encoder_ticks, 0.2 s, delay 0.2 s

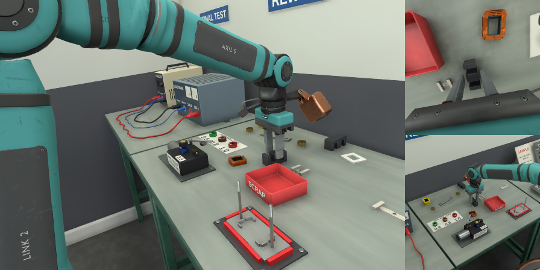R joints 1 6 106 0 68 19, 697 -6 36, 0 0 -100, 33 94 0, 36. Camera 129 -408 357, 58 74 -34, 75 -65 -12
2054,2116,3255,2048,2817,2260,36

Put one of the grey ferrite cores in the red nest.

2054,2118,3260,2048,2810,2259,36
